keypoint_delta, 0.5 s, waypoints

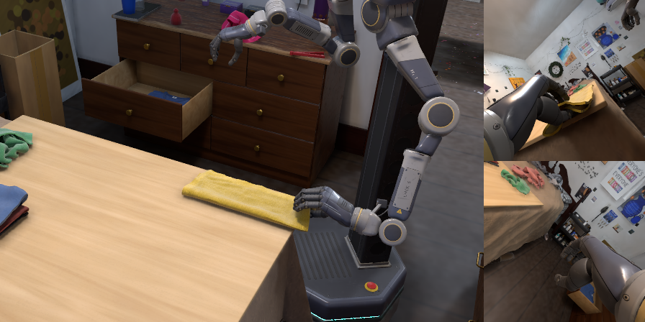R -22 756 1794, -25 97 3, -96 -25 12, 39, tips 15 20 124, 22 74 126, 4 74 125, -13 75 122, -28 77 109. L 206 899 1186, -78 53 33, 49 85 -21, 18, tips 15 -30 125, 21 -62 125, 4 -63 125, -13 -61 122, -27 -64 109. Base. Camera 943, 3 54 84, 100 -5 0

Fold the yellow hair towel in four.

R500500500495499500504501499t500500500i500500500m500500500r500500500l501500500 L502503499491484504508514497t501484496i500510498m500507499r500509500l500510500 B500500500
